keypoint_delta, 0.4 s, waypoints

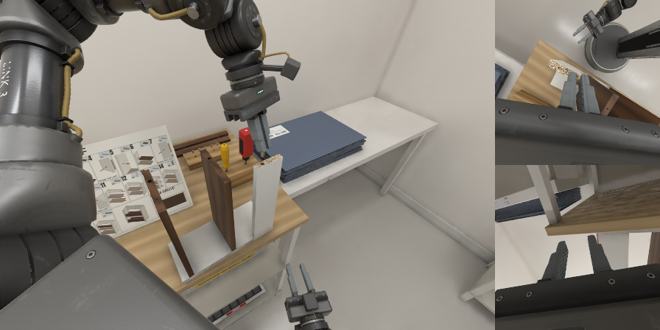R 146 655 256, -16 1 99, -99 0 -16, 32. L 33 257 351, 26 94 -22, -65 0 -76, 6. Base. Head 32 42. Camera 626, 0 67 74, 100 0 0

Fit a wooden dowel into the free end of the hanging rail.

R500500500 L501512499504499505496499496 B500500500
